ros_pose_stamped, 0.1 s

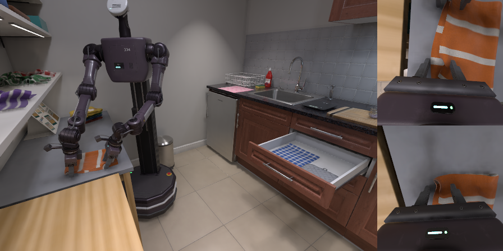R 605 -156 800, -3 -27 -96, -83 -54 17, 52. L 531 -14 801, 13 -48 -87, -83 -54 17, 52. Base. Camera 1308 507 1356, -92 -8 -39, -8 100 -2
right_pose: {position: {x: 0.6053, y: -0.1559, z: 0.7997}, orientation: {x: 0.875, y: -0.465, z: 0.051, w: 0.127}}
right_gripper: {position: 0.0519}
left_pose: {position: {x: 0.5312, y: -0.0137, z: 0.8012}, orientation: {x: 0.860, y: -0.443, z: 0.171, w: 0.188}}
left_gripper: {position: 0.0520}
base: {forward: 0.0000, left: 0.0000, turn_left: 0.000}

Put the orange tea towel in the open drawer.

right_pose: {position: {x: 0.6015, y: -0.1575, z: 0.7973}, orientation: {x: 0.875, y: -0.465, z: 0.050, w: 0.128}}
right_gripper: {position: 0.0523}
left_pose: {position: {x: 0.5251, y: -0.0173, z: 0.8013}, orientation: {x: 0.860, y: -0.443, z: 0.171, w: 0.188}}
